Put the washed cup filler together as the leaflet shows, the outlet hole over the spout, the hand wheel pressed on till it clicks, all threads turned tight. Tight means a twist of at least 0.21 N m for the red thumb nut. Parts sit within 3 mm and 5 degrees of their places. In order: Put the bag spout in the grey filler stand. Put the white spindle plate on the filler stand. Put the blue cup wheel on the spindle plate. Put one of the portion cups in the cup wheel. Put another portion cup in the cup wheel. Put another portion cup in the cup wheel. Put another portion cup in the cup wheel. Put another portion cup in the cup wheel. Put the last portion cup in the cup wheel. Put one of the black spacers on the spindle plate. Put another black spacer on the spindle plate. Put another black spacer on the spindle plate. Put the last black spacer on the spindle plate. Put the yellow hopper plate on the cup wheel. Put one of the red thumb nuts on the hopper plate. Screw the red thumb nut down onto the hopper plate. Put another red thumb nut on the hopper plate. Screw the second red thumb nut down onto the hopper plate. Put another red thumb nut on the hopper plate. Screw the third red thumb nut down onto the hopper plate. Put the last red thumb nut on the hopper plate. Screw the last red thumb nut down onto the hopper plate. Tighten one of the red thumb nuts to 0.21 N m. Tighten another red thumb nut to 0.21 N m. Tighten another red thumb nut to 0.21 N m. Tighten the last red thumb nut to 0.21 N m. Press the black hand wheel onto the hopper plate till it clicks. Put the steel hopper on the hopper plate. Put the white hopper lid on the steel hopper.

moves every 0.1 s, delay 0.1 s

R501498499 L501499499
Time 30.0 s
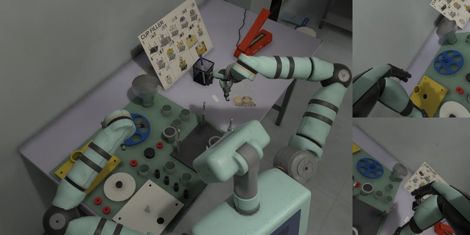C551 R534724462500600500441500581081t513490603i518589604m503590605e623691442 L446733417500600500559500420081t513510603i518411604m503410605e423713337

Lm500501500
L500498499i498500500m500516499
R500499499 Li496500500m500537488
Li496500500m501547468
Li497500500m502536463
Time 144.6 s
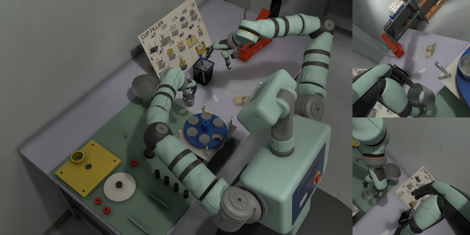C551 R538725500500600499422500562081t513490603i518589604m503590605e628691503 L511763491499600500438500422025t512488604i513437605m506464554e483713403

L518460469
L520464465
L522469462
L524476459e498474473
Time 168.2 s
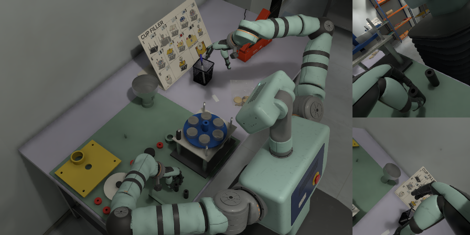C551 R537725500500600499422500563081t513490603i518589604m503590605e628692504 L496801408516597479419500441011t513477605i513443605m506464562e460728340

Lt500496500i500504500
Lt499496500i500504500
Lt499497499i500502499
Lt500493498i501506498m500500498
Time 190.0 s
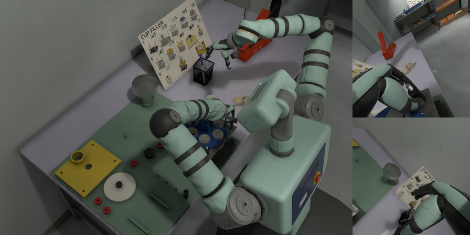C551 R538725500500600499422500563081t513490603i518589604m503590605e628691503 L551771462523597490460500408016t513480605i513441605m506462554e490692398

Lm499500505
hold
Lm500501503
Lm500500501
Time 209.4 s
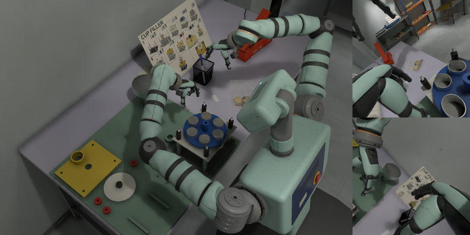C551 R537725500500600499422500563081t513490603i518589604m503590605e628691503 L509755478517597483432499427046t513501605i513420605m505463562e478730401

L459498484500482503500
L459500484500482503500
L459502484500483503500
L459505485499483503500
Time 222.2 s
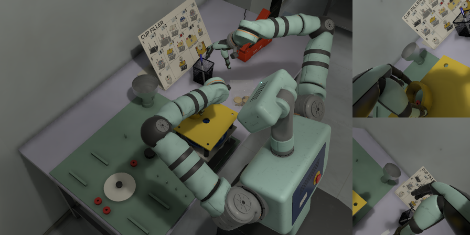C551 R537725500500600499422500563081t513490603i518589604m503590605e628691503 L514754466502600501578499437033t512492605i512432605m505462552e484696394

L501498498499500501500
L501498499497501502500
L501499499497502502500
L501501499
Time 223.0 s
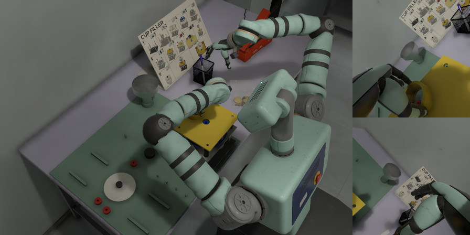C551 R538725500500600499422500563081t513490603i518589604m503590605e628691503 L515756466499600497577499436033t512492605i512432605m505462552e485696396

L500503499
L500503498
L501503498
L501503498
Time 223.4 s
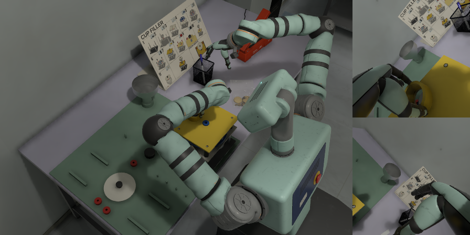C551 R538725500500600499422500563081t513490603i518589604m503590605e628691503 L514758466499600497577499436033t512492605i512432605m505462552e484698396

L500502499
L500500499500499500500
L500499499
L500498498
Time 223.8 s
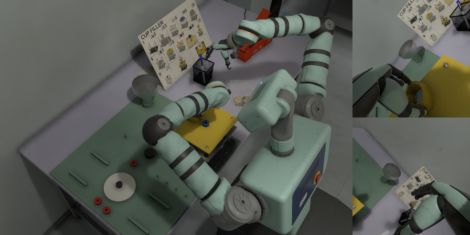C551 R538725500500600499422500563081t513490603i518589604m503590605e628691503 L514760466499600498577499437033t512492605i512432605m505462552e484698397

L500498497500501499500
L501498497500500499500
L502499497
L502499499499500500500
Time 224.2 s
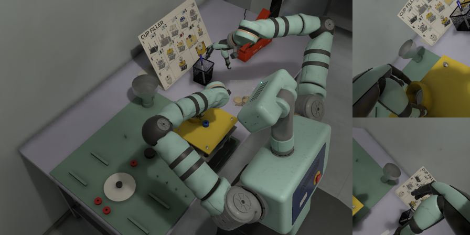C551 R538725500500600499422500563081t513490603i518589604m503590605e628691503 L514760466499600498577499436033t512492605i512432605m505462552e484698397

L502499500
L501498500
L500498499
L499499498
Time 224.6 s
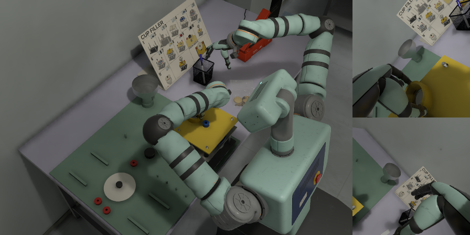C551 R538725500500600499422500563081t513490603i518589604m503590605e628691503 L515761466499600497577499436032t512492605i512432605m505462552e485699398

L499500497
L500501498
hold
L501499498
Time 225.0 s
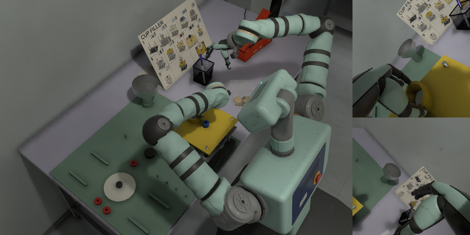C551 R537725500500600499422500563081t513490603i518589604m503590605e628691503 L514762466499600497577499436032t512492605i512432605m505462552e484699397

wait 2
L500499498500500500500t502472495i504527494
Lt500489499i501511499
Lt500501500i500499500
Lt500501500i499499500
Lt500501500i500499500
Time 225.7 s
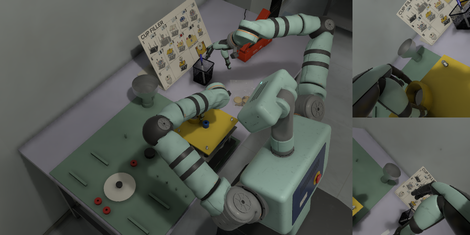C551 R538725500500600499422500563081t513490603i518589604m503590605e628691503 L514762466499600497577499436034t512493605i512430605m505462552e484699398

L500498499t500502500i500499500
Lt500505500i500496500m500500501
Lt500507500i500492500m500501505
Lt501504500i501495500m500502506
Lt501500500i501499500m500501506
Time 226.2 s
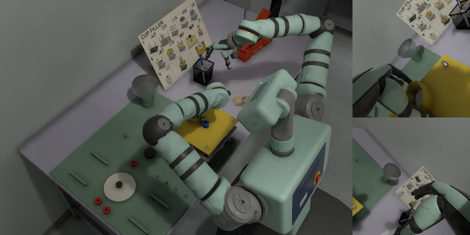C551 R538725500500600499422500563081t513490603i518589604m503590605e628691503 L514762466499600497577499436044t512500605i512423605m505463555e484699398

Lt501498500m500500505
hold
Lt500499500m500500503
Lt500499500
Lm500500501
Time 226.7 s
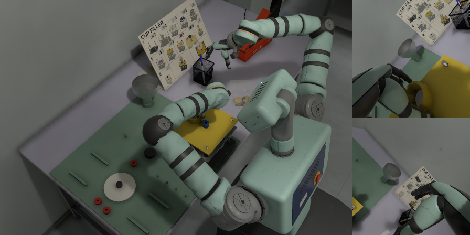C551 R538725500500600499422500563081t513490603i518589604m503590605e628691503 L514762466499600497577499436042t513498605i513424605m505464562e484699398

hold
L500497498
L499492497
L496487496
L485486491501501500500
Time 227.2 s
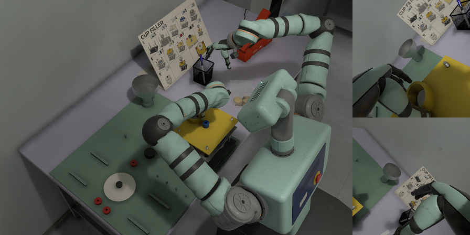C551 R538725500500600499422500563081t513490603i518589604m503590605e628691503 L514760465499600497577499436042t513498605i513424605m505464562e484698397

L472488486501503500500
L461494481500507500500
L455500477500512500500
L453505476500515500500e466531451
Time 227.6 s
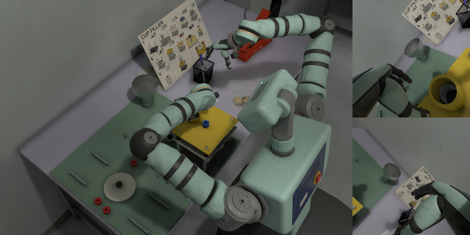C551 R538725500500600499422500562081t513490603i518589604m503590605e628690503 L500756459499600498572499430042t513498605i513424605m505464562e476699386

L453509477500516500500e471535450
L454513478501516500500
L455516478501516500500
L457521478500515500500
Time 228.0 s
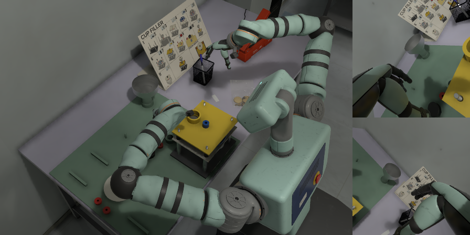C551 R537725500500600499422500563081t513490603i518589604m503590605e628691503 L479762450499600499553500415042t513498605i513424605m505464562e463713364

L459525479500515499500
L462530481501516499500
L465535483501516500500
L471540486501516500500
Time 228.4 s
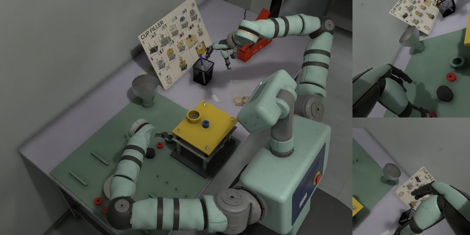C551 R537724500500600499422500563081t513490603i518589604m503590605e628691503 L462774442500600500531500405042t513498605i513424605m505464562e460725347

L477543488500515500500
L485541492500511501500
L493535496501506501500
L498525497
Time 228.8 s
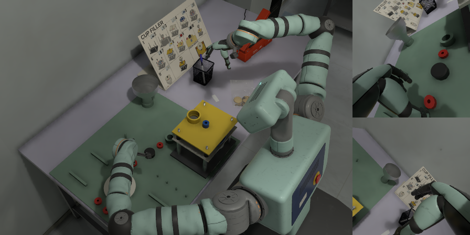C551 R537724500500600499422500563081t513490603i518589604m503590605e628691503 L452793438500600500513500401042t513498605i513424605m505464562e460736342

L500515498500501500500
L501506499
hold
hold
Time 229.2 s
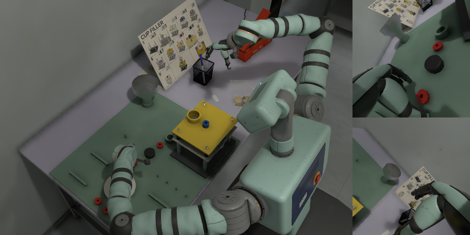C551 R537724500500600499422500563081t513490603i518589604m503590605e628691503 L452799437501600500511500401042t513498605i513424605m505464562e461740342

hold
hold
L501498500
L501498501
L501498501
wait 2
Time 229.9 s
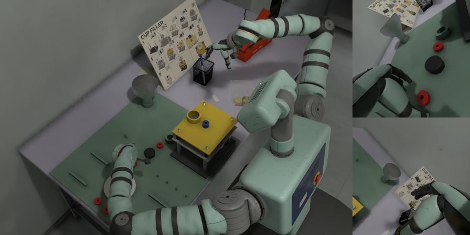C551 R537725500500600499422500563081t513490603i518589604m503590605e628691503 L452799438501600500511500401042t513498605i513424605m505464562e460740343

L501502499500500501500t500499500i500502500
L501506498t500493500i500505500
L501509498t500490500i500505500
L501510499t500496500i500505500
L501509500t500497500i500505500
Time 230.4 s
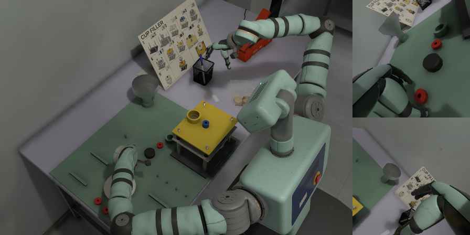C551 R537724500500600499422500563081t513490603i518589604m503590605e628691503 L452802437500600500511500401034t513493605i513428605m505464562e461742343

L501507500t500498500i500504500
Li500503500
Lt500494499i500507499m500500499
Lt500499500i500501500m500499500
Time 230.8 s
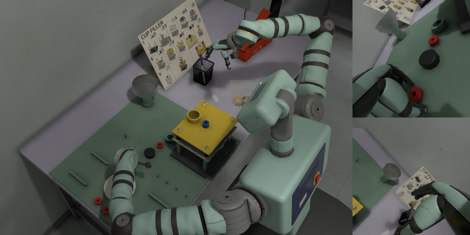C551 R537725500500600499422500563081t513490603i518589604m503590605e628691503 L452805438500600500511500401029t513489605i513433605m505464562e461744343

Lm500499500
Lt500499500i500502500m500500501
Lt500495500i500505500
hold
Lt500495500i500504500
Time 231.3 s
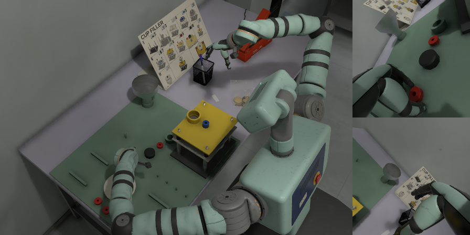C551 R537725500500600499422500563081t513490603i518589604m503590605e628691503 L452805438500600500511500401022t513485604i513438605m505463563e461744343

Lt500496500i500504500
Lt500496500i500504500
Lt500496500i500504500
Lt499500500i500501500
Lt500496499i500504499m500500499
Lt500494499i501506499m500500497
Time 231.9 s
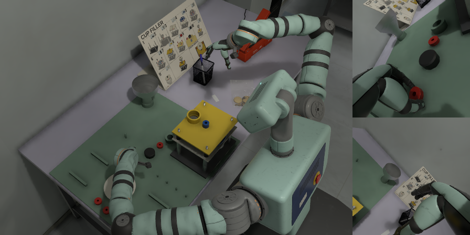C551 R537724500500600499422500563081t513490603i518589604m503590605e628691503 L452805438500600500511500401016t513481605i513442605m505463563e461744343

L501498499
L501491499t501493499i501507499m500500497
L503481500m500500497
L509470502500501500500t500494499
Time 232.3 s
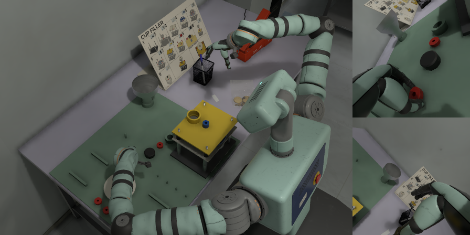C551 R537725500500600499422500563081t513490603i518589604m503590605e628691503 L452803437500600500511500401014t513480604i513443605m505463559e461743343

L516461503500502500500t500496499i500504499m500500497e498478502
L523456505500504500500t500495499i500505499
L530456507500506500500t500494499i500506499
L534458508500507500500t501493498i501507498m500500499
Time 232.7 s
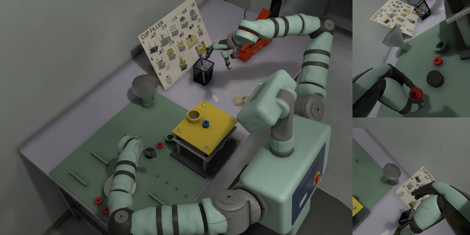C551 R537724500500600499422500563081t513490603i518589604m503590605e628691503 L460786439499600501507501400014t513480604i513443605m505463556e460734343

L537460509500508499500t501492498i501508498m500499498
L539462510499508499500t501491498i501509498
L541465510499508500500t501490498i501509498m500499498
L543467510500508500500
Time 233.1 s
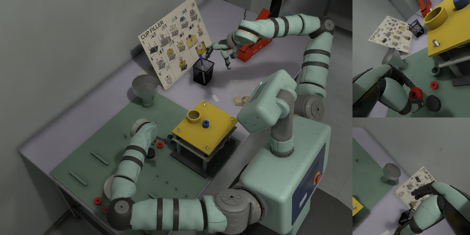C551 R537725500500600499422500563081t513490603i518589604m503590605e628691503 L476770443499600500495500400014t513479604i513443605m505462554e460726347

L543469510500507499500m500500499
L540476509500505499500m500500499
L534484508500503500500
L524494505500502500500
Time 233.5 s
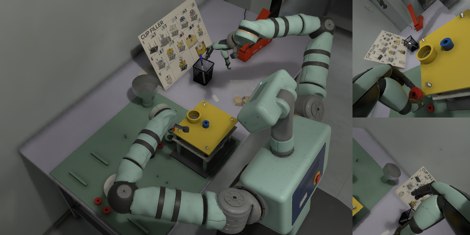C551 R537725500500600499422500563081t513490603i518589604m503590605e628691503 L494758448499600500486500401014t513479604i513443605m505462553e461719356

L514502503
L506503501
L502501499
hold
